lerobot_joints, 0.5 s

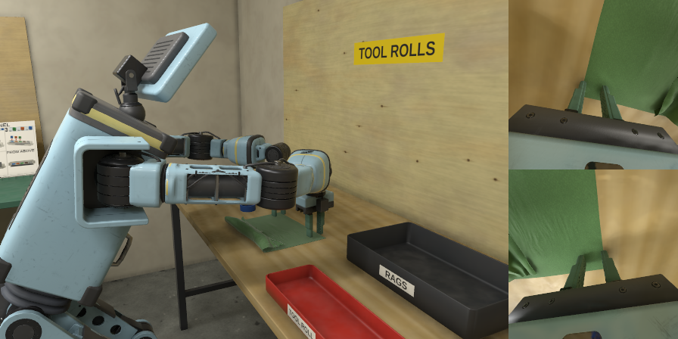R joints 116 20 -90 68 86 -86 -51, 626 -132 16, 1 1 -100, 99 15 1, 29. L joints 112 15 -84 68 81 -90 -29, 609 83 14, 0 0 -100, -99 -14 0, 27. Torso joints 346. Base. Camera 11 -1136 501, 37 90 -24, 92 -39 -2
{"right_j1.pos": 115.6, "right_j2.pos": 20.3, "right_j3.pos": -89.8, "right_j4.pos": 67.8, "right_j5.pos": 85.6, "right_j6.pos": -85.8, "right_j7.pos": -50.8, "right_grip.pos": 27, "left_j1.pos": 112.1, "left_j2.pos": 15.1, "left_j3.pos": -84.3, "left_j4.pos": 68.5, "left_j5.pos": 80.6, "left_j6.pos": -89.7, "left_j7.pos": -29.1, "left_grip.pos": 25, "t1.pos": 346.4, "forward.pos": 0.0, "left.pos": 0.0, "turn_left.pos": 0.0}

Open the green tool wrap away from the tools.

{"right_j1.pos": 115.1, "right_j2.pos": 20.2, "right_j3.pos": -89.9, "right_j4.pos": 67.6, "right_j5.pos": 85.2, "right_j6.pos": -85.3, "right_j7.pos": -51.0, "right_grip.pos": 27, "left_j1.pos": 111.8, "left_j2.pos": 15.0, "left_j3.pos": -84.4, "left_j4.pos": 68.0, "left_j5.pos": 80.4, "left_j6.pos": -89.4, "left_j7.pos": -29.4, "left_grip.pos": 25, "t1.pos": 346.2, "forward.pos": -0.1, "left.pos": 0.2, "turn_left.pos": 0.0}
